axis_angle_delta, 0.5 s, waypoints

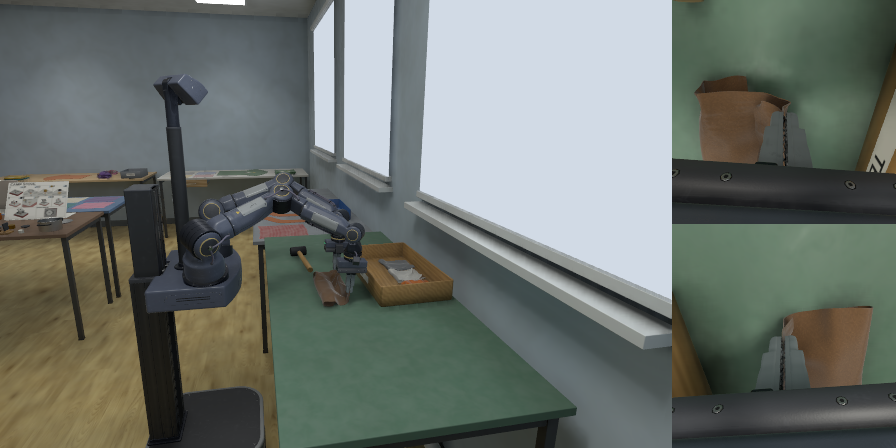R 587 -176 58, -8 0 -100, -100 -1 8, 2. L 584 78 57, -8 0 -100, 100 1 -8, 2. Base. Camera 260 -1587 688, 19 95 -25, 98 -19 0

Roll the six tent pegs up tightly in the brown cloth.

right position: 0.5 0.3 -2.0; rotation: -0.01 1.00 0.00 2.5; gripper: 0.0
left position: 0.4 0.1 -2.0; rotation: 0.18 0.98 -0.04 2.5; gripper: 0.0
base: 0.0 0.0 0.0
